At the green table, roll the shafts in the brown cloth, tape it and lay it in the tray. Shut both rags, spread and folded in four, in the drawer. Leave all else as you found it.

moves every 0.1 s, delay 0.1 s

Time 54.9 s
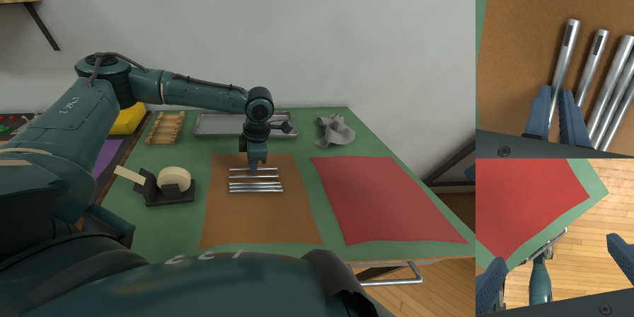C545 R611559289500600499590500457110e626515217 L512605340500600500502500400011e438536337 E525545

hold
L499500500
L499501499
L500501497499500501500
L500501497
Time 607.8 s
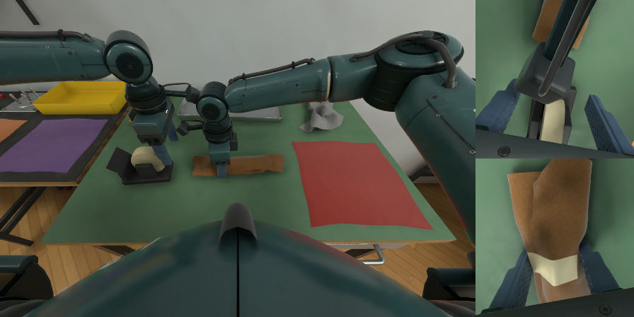C550 R489605328500600500491500600049e560531314 L458585326500600500504500400071e391521293 E500550

R500499500500500500506
hold
hold
R500500500500500500511
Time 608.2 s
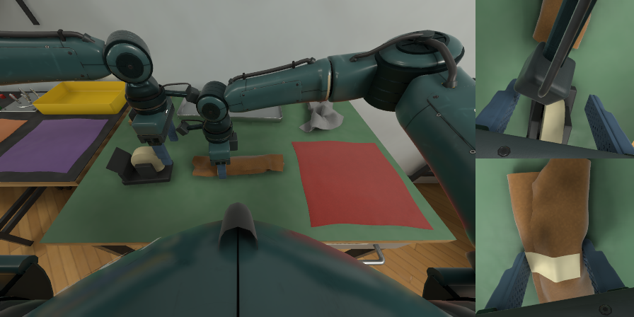C550 R489605328500600500491500600055e560531314 L458585326500600500504500400071e391521293 E500550

hold
hold
hold
R500499500500500500510
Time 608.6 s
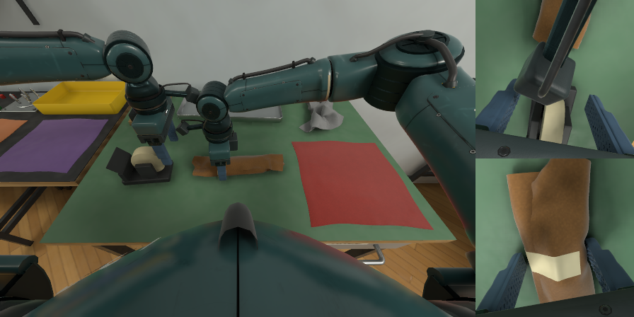C550 R489605328500600500491500600066e560531314 L458585326500600500504500400071e391521293 E500550

R500498500
R500496500500500500505
R500489500
R500482499500499500504
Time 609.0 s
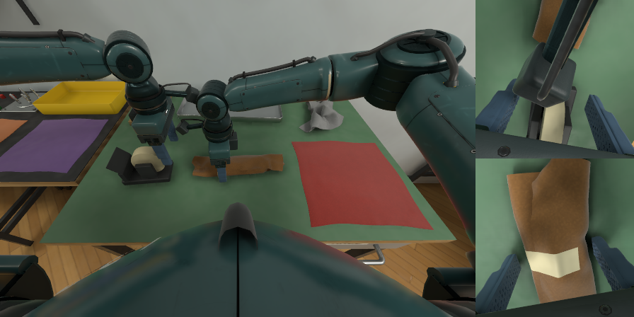C550 R489603328500600500491500600080e561529314 L458585326500600500504500400071e391521293 E500550

R502478498
R504478497
R509482495
R514488493499501499500e512490497
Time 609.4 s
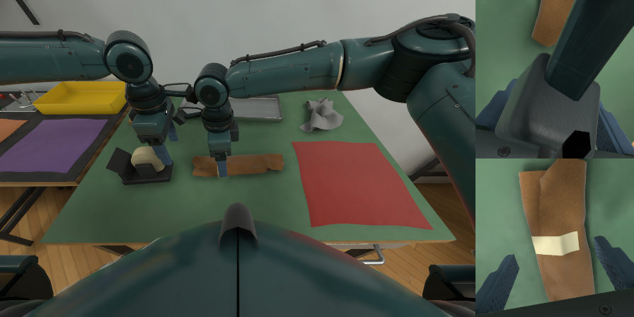C550 R490594327499600501490499599084e564525313 L458585326500600500504500400071e391521293 E500550

R513492494e511491497
R508495496
R504498498
hold
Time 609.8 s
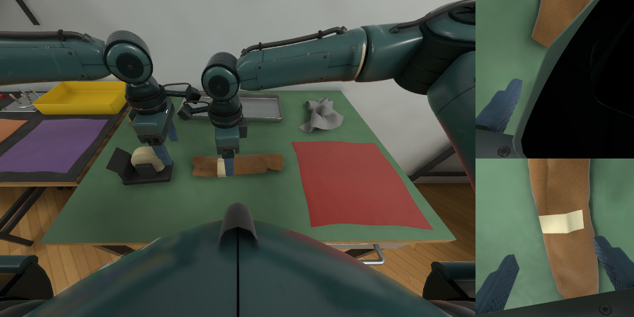C550 R495591325500600500491500600084e567522312 L458585326500600500504500400071e391521293 E500550

hold
R505501502 L502501501
R511501503500499500503 L505503501499500500505
R519502505 L510506501
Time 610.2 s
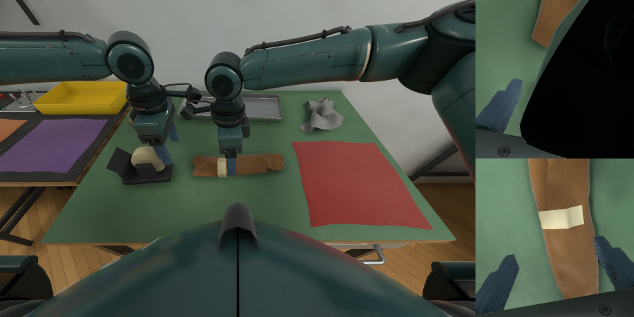C550 R497591325500600500490500600087e569523312 L459586326500600500504500400073e392521293 E500550

R526502506 L513508501500499500508
R531503507 L515509502
R532503508e528500492 L516510502500499500505
R532503509500499500500e527499491 L516510502500499500500
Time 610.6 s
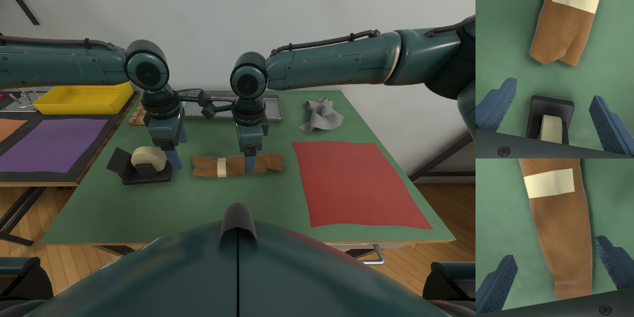C550 R510593328500600500490500599087e581523309 L465589327500600500506500400086e397522298 E500550

R532502508500499500504 L516510502500499500504
R532502508 L515509502
R530502507500500500504 L514509501500499500500
R522502505 L511506501
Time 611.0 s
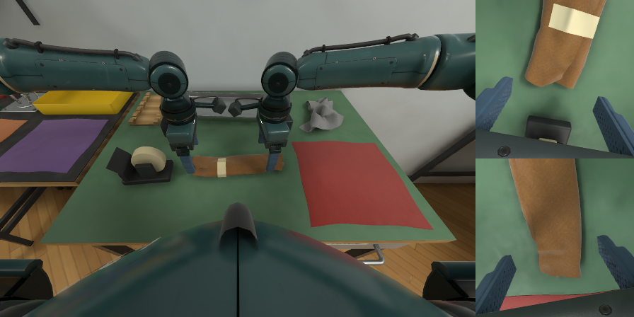C550 R523593331500600500489500599092e592525305 L471594327500600499507499400090e402524302 E500550

R513501503 L507504501
R506500502
R502500501
hold
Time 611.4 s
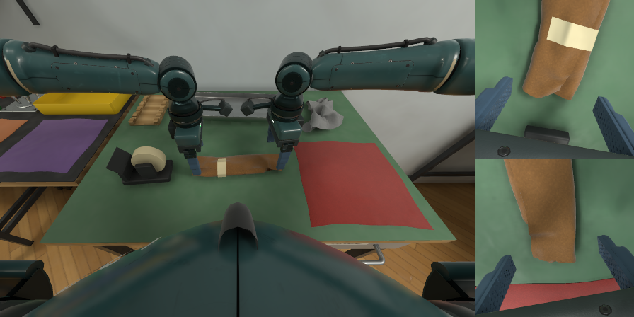C550 R527594332500600500489500599092e595525303 L473595327500600500507500400090e404524303 E500550

hold
R500502500500500500497 L501502500
R500504500 L501505500500501500497
R500508499500502500494 L501509501500502500500
R500512499500503500491 L502511501501502500500
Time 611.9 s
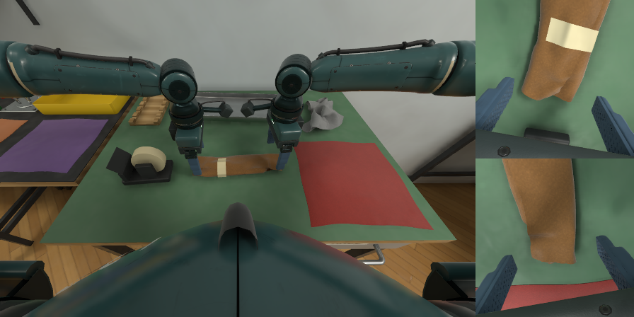C550 R527596332500600500490500600083e595526303 L473597328500600499506499400087e404525304 E500550

R501514499 L502513501e502503502
R501514500 L501514500500501500497e502503502
R500514500 L500514500
R500513500 L501513500
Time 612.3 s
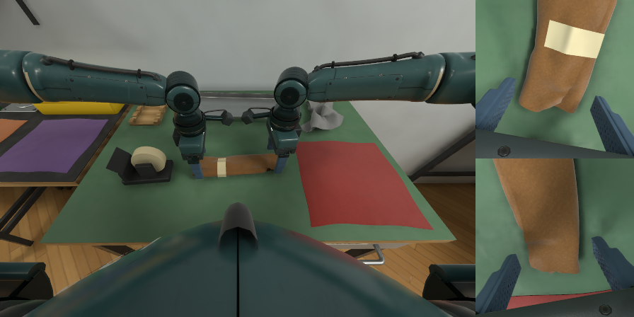C550 R527602332500600500492500600080e595529304 L474603328500600500504500400084e405527305 E500550

R500510500e498500501 L500509500
R500506500e497498501 L500506500
Re500500500
R500501500500501500500
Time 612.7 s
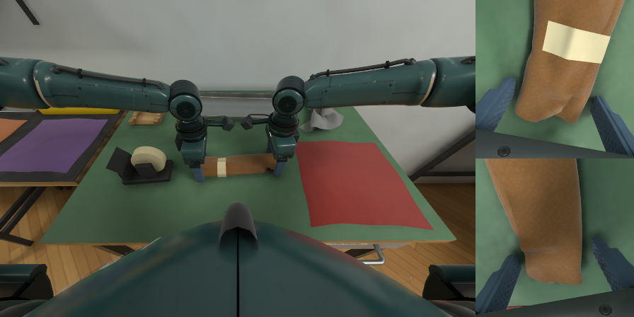C550 R527605332500600500491500600080e594529305 L474605328500600500504500400084e406529305 E500550

hold
hold
R500500500500500500489 L500500500500500499490
hold
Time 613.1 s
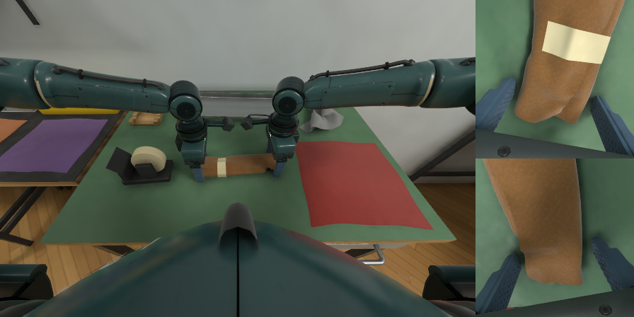C550 R527605332500600500492500600079e594530305 L474605328500600500504500400078e405529305 E500550

hold
hold
R500500500500500500492 L500500500500500501491
hold
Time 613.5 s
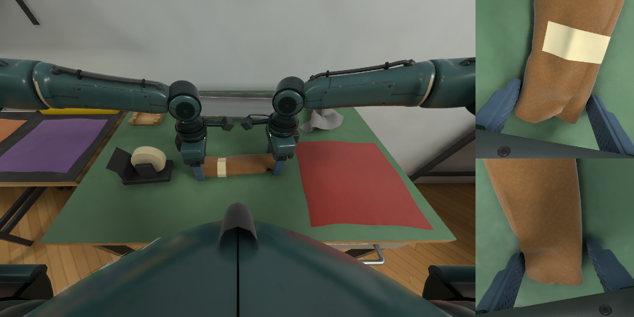C550 R527605332500600500492500600061e594530305 L474605328500600500504500400065e406529305 E500550

L500500500500500500500
hold
R500500500500500500491 L500500500500500500490
hold
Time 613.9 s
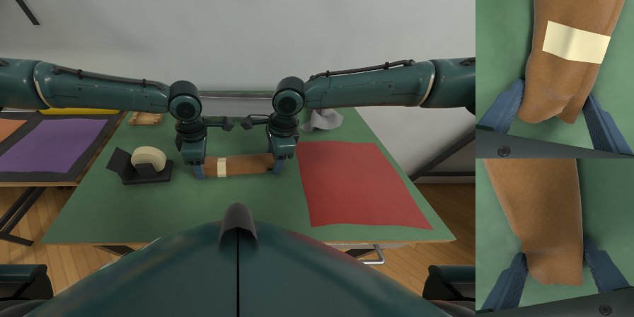C550 R527605332500600500492500600052e594530305 L474605328500600500504500400056e406529305 E500550

hold
hold
R500500500500500500490 L500500500500500500490
R500500500500500500490
hold
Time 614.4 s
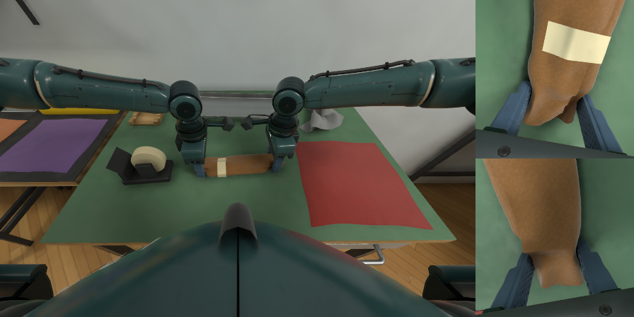C550 R527605332500600500492500600042e594530305 L474605328500600500504500400045e406529305 E500550

hold
R500500500500500500493 L500500500500500500492
hold
hold
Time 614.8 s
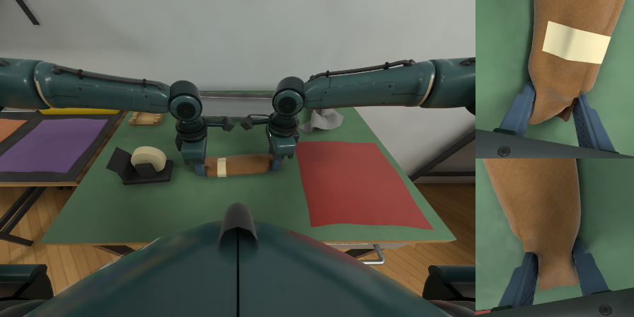C550 R527605332500600500492500600035e594530305 L474605328500600500504500400037e406529305 E500550

hold
hold
hold
hold
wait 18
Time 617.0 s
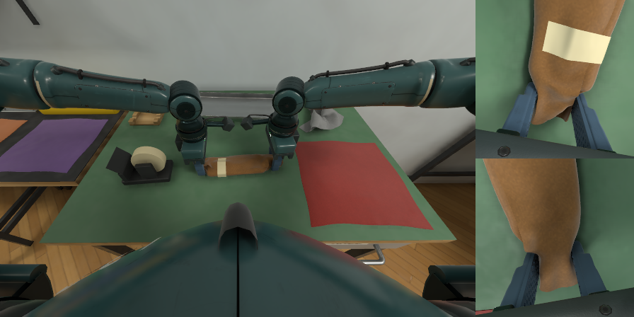C550 R527605332500600500492500600035e594530305 L474605328500600500504500400037e406529305 E500550

hold
hold
hold
hold
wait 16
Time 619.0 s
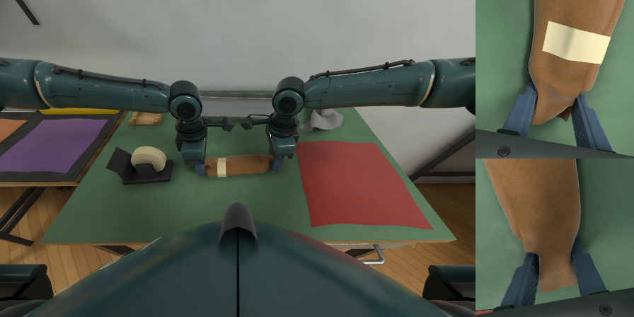C550 R527605332500600500492500600035e594530305 L474605328500600500504500400037e406529305 E500550

hold
hold
hold
hold
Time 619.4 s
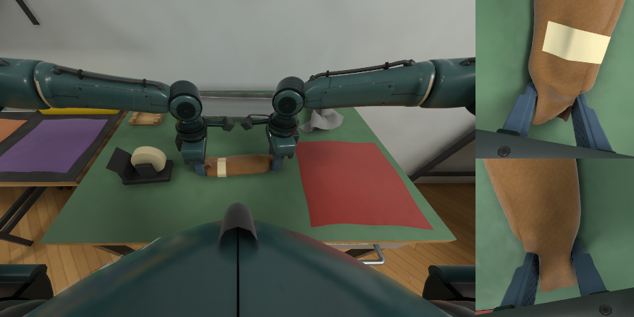C550 R527605332500600500492500600035e594530305 L474605328500600500504500400037e406529305 E500550

hold
R500500500500500500490 L500500500500500500490
hold
hold
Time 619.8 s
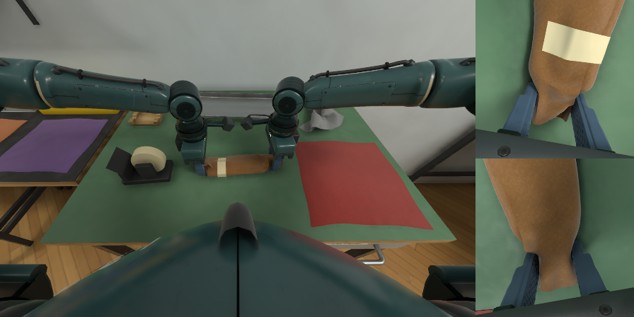C550 R527605332500600500492500600027e594530305 L474605328500600500504500400028e406529305 E500550

hold
R500500500500500500492 L500500500500500500490
hold
hold
